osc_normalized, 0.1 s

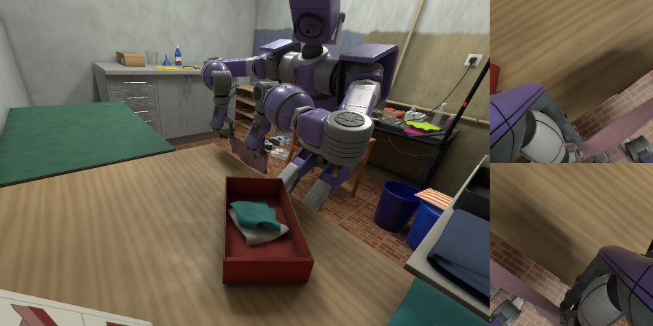R 300 -175 66, -62 1 -79, 78 10 -61, 0, tips 15 37 123, 20 50 125, 4 49 124, -12 47 121. L 287 12 66, -61 -10 -79, -79 -1 61, 0, tips 16 -38 124, 21 -52 126, 4 -52 125, -12 -47 122. Base. Camera 792 568 406, -55 -70 -46, -81 58 8

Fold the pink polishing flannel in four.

[0.050, 0.001, -0.018, 0.005, -0.008, 0.000, 1.00, 0.000, 0.000, 0.000, 0.000, 0.000, 0.000, 0.000, 0.000, 0.000, 0.000, 0.000, 0.000, 0.050, -0.001, -0.015, 0.002, -0.007, 0.001, 1.00, 0.000, 0.000, 0.000, 0.000, 0.000, 0.000, 0.000, 0.000, 0.000, 0.000, 0.000, 0.000, 0.000, 0.000, 0.000]
